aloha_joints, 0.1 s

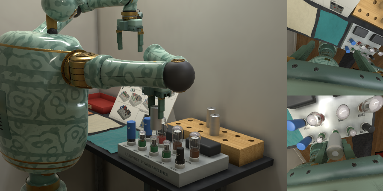R joints 103 71 -90 139 131 -111 104, 334 -270 211, 0 0 -100, 0 -100 0, 39. L joints 135 15 -99 85 164 -116 116, 443 34 414, 1 0 -100, 14 -99 0, 110. Torso joints 318. Base. Camera -570 -1339 624, 60 76 -24, 78 -62 0
[2.362, 0.257, -1.727, 1.485, 2.866, -2.019, 2.018, 1.00, 1.791, 1.235, -1.573, 2.422, 2.278, -1.946, 1.819, 0.35, 0.318, 0.000, 0.000, 0.000]

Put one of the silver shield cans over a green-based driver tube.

[2.362, 0.257, -1.727, 1.486, 2.866, -2.019, 2.018, 1.00, 1.788, 1.236, -1.574, 2.426, 2.273, -1.943, 1.820, 0.28, 0.318, 0.000, 0.000, 0.000]
